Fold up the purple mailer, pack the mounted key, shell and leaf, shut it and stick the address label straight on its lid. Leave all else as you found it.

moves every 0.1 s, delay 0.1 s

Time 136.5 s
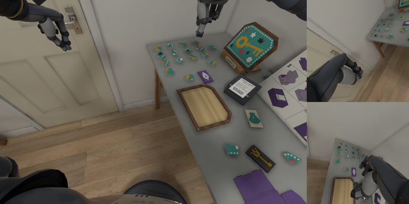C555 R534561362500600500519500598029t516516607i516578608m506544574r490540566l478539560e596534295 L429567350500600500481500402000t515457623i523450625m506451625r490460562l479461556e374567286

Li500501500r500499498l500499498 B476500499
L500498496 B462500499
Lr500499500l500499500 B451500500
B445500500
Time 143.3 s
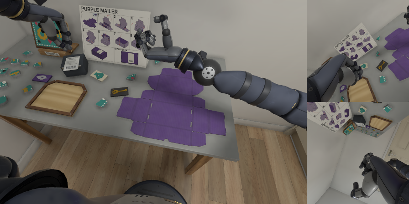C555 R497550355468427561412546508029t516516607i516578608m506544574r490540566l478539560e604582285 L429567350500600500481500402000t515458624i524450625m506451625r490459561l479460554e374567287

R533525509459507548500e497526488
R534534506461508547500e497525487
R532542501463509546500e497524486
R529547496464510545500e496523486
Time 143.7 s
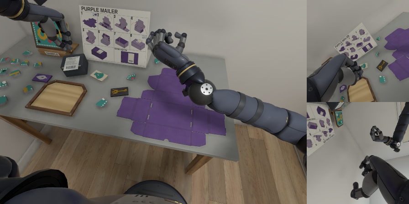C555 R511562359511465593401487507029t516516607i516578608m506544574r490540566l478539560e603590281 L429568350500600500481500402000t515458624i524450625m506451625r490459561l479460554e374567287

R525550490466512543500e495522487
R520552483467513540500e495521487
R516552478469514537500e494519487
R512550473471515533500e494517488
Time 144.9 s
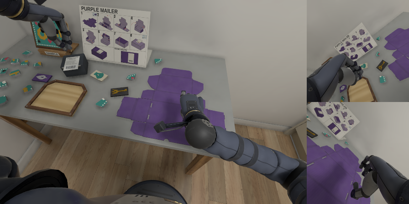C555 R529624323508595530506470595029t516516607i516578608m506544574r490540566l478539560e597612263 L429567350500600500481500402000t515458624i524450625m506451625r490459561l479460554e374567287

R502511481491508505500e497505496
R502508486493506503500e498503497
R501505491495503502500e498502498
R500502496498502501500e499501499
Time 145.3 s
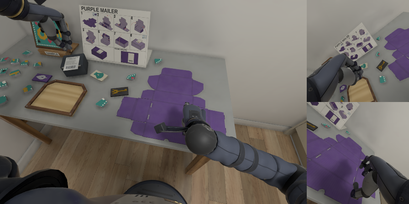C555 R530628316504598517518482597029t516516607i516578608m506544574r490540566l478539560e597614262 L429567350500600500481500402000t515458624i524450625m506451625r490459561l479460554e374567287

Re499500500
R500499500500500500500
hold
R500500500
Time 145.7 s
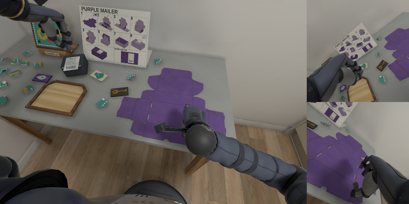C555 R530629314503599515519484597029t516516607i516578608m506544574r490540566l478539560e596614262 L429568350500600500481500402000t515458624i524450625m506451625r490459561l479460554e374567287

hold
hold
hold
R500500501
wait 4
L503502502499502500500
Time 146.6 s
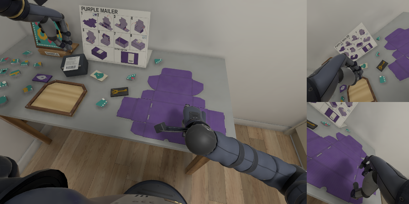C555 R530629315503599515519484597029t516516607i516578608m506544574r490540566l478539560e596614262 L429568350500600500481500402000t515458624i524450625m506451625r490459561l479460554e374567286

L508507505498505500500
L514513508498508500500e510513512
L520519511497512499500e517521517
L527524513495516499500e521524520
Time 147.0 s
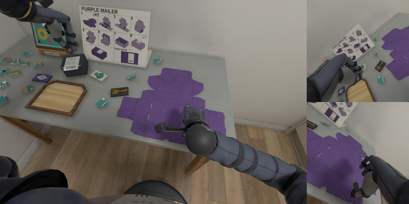C555 R530629315503599516519484597029t516516607i516578608m506544574r490540566l478539560e596614262 L433570352500600498474498403000t515458624i524450625m506451625r490459561l479460554e376570290

L533528513495518499500e527527522
L540531512496520498500e532530522
L546534511496523497500e536531521
L551536508496525497500e540531519
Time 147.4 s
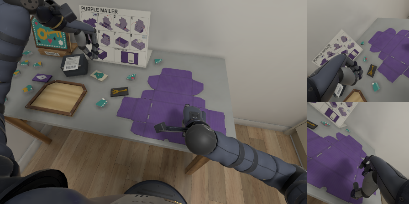C555 R530629315503599515519484597029t516516607i516578608m506544574r490540566l478539560e596614262 L447583358501600490449492414000t515459624i524450625m506451625r490459561l479460554e388582299

L555537503496525497500e545532516
L557536499497524496500e547530512
L558533495498524495500e547528509
L556530492499523495500e545525505
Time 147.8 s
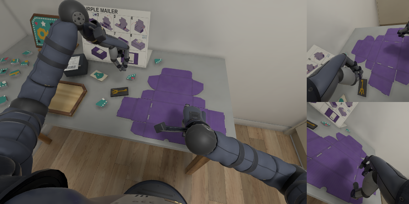C555 R530629315503599515519484597029t516516607i516578608m506544574r490540566l478539560e596614262 L471599359501599484421491440000t515459624i524450625m506451625r490459561l479460554e408595307

L552526489499521495500e542520502
L547521488500518495500e538516500
L539516488500515496500e532513498
L530512490500511497500e524509498
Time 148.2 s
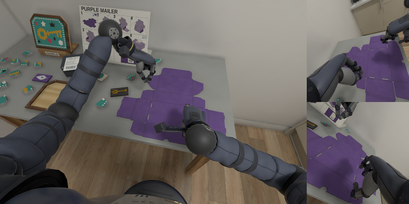C555 R530629315503599515519484597029t516516607i516578608m506544574r490540566l478539560e596614262 L494611355502598481405496469000t515459624i524450625m506451625r490459561l479460554e426604308

L520507493500507497500e516506498
L510504496500504498500
hold
L500500499
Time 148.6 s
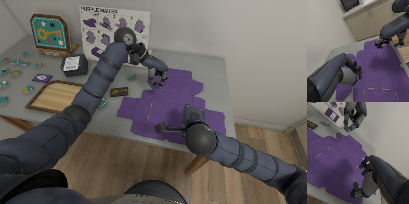C555 R530629315503599515519484597029t516516607i516578608m506544574r490540566l478539560e596614262 L504614352504598481402500481000t515459624i524450625m506451625r490459561l479460554e434607308

hold
hold
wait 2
L500500501
hold
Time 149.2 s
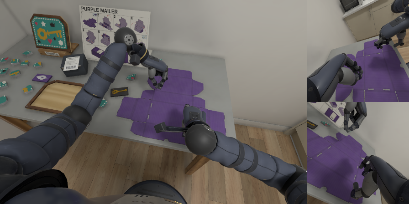C555 R530629315503599515519484597029t516516607i516578608m506544574r490540566l478539560e596614262 L504614352504598481402500481000t515459624i524450625m506451625r490459561l479460554e434607308

hold
L500500500
hold
R500501499 L501501500
R498515488 L511510505
R496532476 L524522512
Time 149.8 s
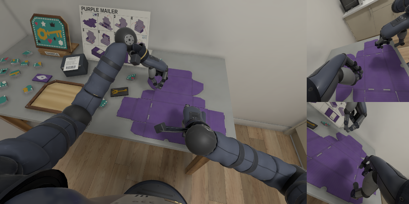C555 R530630314503599516519484597030t516516607i516578608m506544574r490540566l478539560e596614262 L505615352504598481402500481000t516459624i524450625m506451625r490459561l479460554e434607308

R496543476 L531528515
R498547484e506507476 L532529516501500500500e517493507
R499533491 L531530516e517492507
R499512497 L528532516
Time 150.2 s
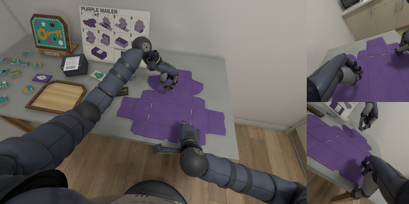C555 R528648305503599515519484597030t516516607i516578608m506544574r490540566l478539560e598618251 L518627359503598481402500482000t516459624i524450625m506451625r490459561l479460554e442606310

R499502500 L523536512
L515539508
L508527504
L502510501
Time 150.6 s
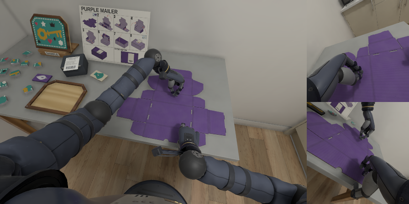C555 R528650305503599515519484597030t516516607i516578608m506544574r490540566l478539560e598619249 L526643363503598481402500481000t516459624i524450625m506451625r490459561l479460554e451605310

hold
hold
R500504501 L499506500
R500508503 L499512500
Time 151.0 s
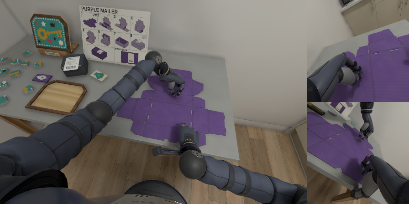C555 R528650305503599516519484597030t516516607i516578608m506544574r490540566l478539560e598619249 L527645364504598481402500481000t516459624i524450625m506451625r490459561l479460554e452605309

R500510502 L500513500
R500509501 L500511500
R501506500 L500511500
L499514500
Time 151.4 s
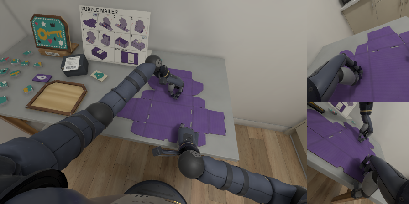C555 R528653306503599516519484597029t515517607i516578608m506544574r490540566l478539560e598619249 L527649364504598482402501481000t516459624i524450625m506452623r490459561l479460554e453606309

L498514500
R501505502t501498501 Lt502484495i498508497m500504499l500500501
Lt503472487i496514494m499510495r499499499l500500499
Lt504466482i495517492m499513493r499499498
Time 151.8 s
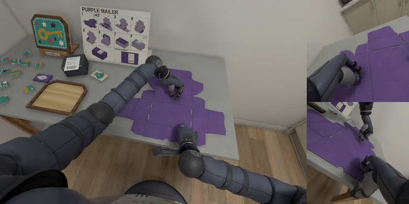C555 R528653307503599515519484597028t515517607i516578608m506544574r490540566l478539560e599619250 L527649365505598483402501481000t516458624i524451625m506453623r490459561l479460555e454606310

Rt501498501 Lr500499497l500499498
R502503503t501497501 Ll500499498
R502502506 Lr500499498l500499498
R502501508t501498500 Lr500499498
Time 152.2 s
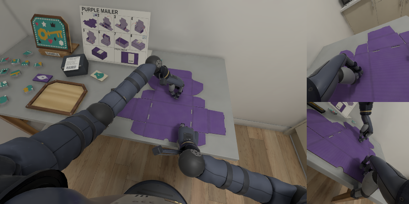C555 R528652307503599515519485597031t516515607i516578608m506544574r490540566l478539560e599619250 L528649365505598482402502481000t516454622i524451625m505456622r490458558l478459552e453606310

R503502509
R502502509
R502502508t500501500
hold
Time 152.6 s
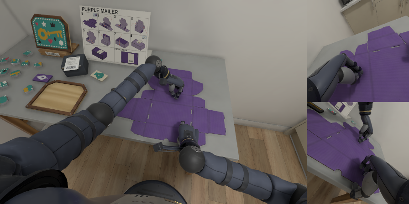C555 R529652310503599515519484597031t517514607i516578608m506544574r490540566l478539560e599619251 L527649365505598482402502481000t516454622i524451625m505456622r490457556l478458551e453606310

R501501504501500500500
R501495503506500499500t499502499 Ll500500499
R501488502512500498500
R501484502515500497500e503500498
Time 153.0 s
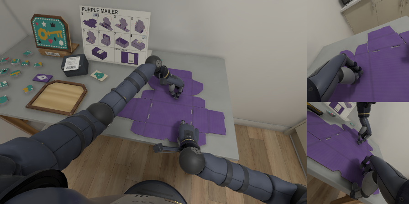C555 R529651310504598521519479596032t517514608i516578608m506544574r490540566l478539560e599619250 L527649365505598482402502481000t516454622i524451625m505456622r490457556l478458551e453606310

R501483503516500496500t499503498e502499499
R502484504517500496500t498503498e501500497
R502483505516500497500e501500498
R502480509510500498500t498504498e501499504
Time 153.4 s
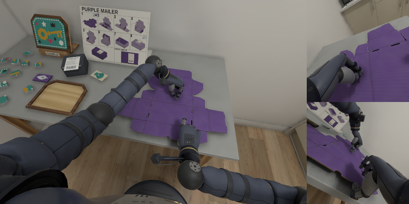C555 R529643310508590543517456588031t516515607i516578608m506544574r490540566l478539560e600619249 L528649365505598482402502481000t516454622i524451625m505456622r490457556l478458551e453606310

R503477513e500496509 L497513499499500502500
R504475516e500495512
R504476517e500495514
R504477519t501503499e499494515
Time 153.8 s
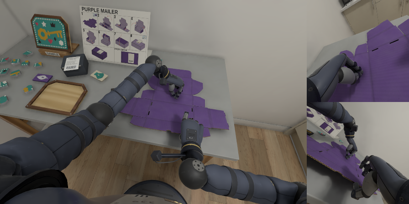C555 R529633313509587548516451586029t514516607i516578608m506544574r490540566l478539560e599618252 L527649365505598483402502481000t516454622i524451625m505456622r490457556l478458551e453606310

R505478520e499494515
R505479522e499493515
R504482522t502501499e499493514
R503490516e500495509
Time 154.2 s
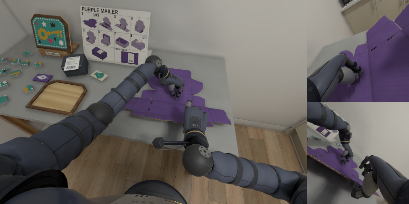C555 R531622319509587548516451586028t515518606i516578608m506544574r490540566l478539560e599615258 L527649365505598483402502481000t515454622i524451625m505456622r490457556l478458551e453606310

R502500508t502500500
R499510494t500498501
R497519484
R497526482
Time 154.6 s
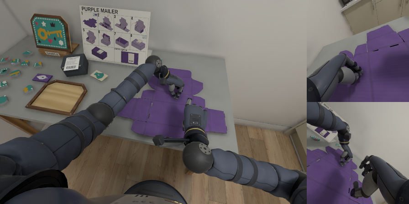C555 R530625318510587549516450585029t516517607i516578608m506544574r490540566l478539560e599616257 L527649365505598482402502481000t515454622i524451625m505456622r490457556l478458551e453606309

R497531486t500499500e503506483
R498533489e502504485
R498531491e501504487
R498522492493500502500
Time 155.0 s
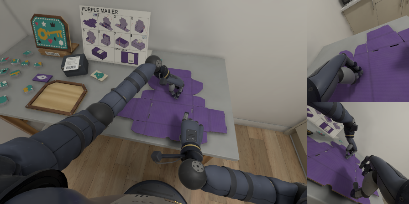C555 R530636312510587549516450585029t516516607i516578608m506544574r490540566l478539560e600618251 L527649364505598482402502481000t515454622i524451625m505456622r490457556l478458551e453606309

R499512492487500503500
R499508491484500503500
R498507492485500503500
R499504496491500502500
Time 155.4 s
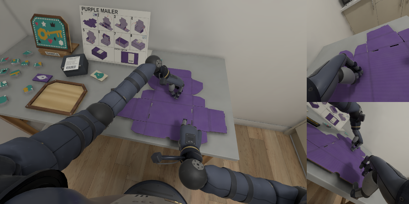C555 R529642307506595532518467593029t516516607i516578608m506544574r490540566l478539560e599619249 L527649365505598482402502481000t515454622i524451625m505456622r490457556l478458551e453606309

hold
R500500501499500500500
hold
hold
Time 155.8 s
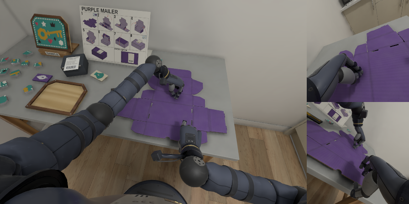C555 R528643306505596527518472594029t516516607i516578608m506544574r490540566l478539560e598619249 L527649365505598482402502481000t515454622i524451625m505456622r490457556l478458551e453606310

hold
hold
R500501502
R500502503
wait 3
R502509504497500500500
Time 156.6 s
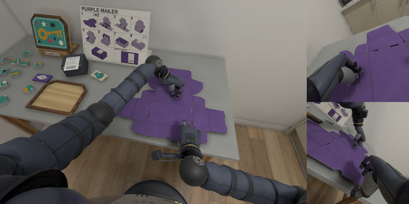C555 R528643306505596527518472594029t516516607i516578608m506544574r490540566l478539560e598619249 L527649365505598482402502481000t515454622i524451625m505456622r490457556l478458551e453606309

R503517506494499501500
R504520507493499502500e506496501
R504519507494499501500e505496502
R503511511498499500500e503497503
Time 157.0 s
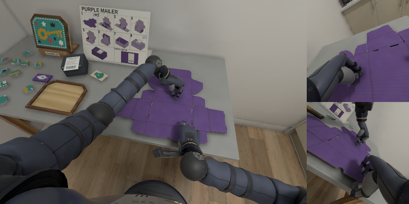C555 R529650308503598519518480596029t516516607i516578608m506544574r490540566l478539560e600618249 L527649365505598482402502481000t515454622i524451625m505456622r490457556l478458551e453606310

R503503514503500500500
R502499513507500499500
R502498510509500498500
R501498509511500498500
